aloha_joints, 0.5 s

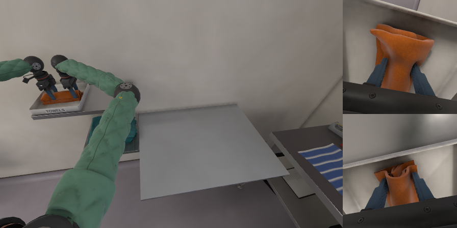R joints 89 13 -85 69 -94 94 142, 932 61 367, 0 -2 -100, -100 -7 0, 48. L joints 97 35 -99 81 99 -83 -41, 925 186 367, 0 -7 -100, 100 8 0, 48. Torso joints 831. Base. Camera 31 -456 966, 73 -9 -67, -10 -99 2
[1.700, 0.617, -1.727, 1.416, 1.728, -1.447, -0.712, 0.44, 1.555, 0.227, -1.490, 1.204, -1.635, 1.649, 2.472, 0.44, 0.831, 0.000, 0.000, 0.000]

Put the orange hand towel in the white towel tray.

[1.699, 0.622, -1.727, 1.424, 1.722, -1.440, -0.709, 0.51, 1.555, 0.230, -1.490, 1.211, -1.639, 1.644, 2.476, 0.51, 0.831, 0.000, 0.000, 0.000]
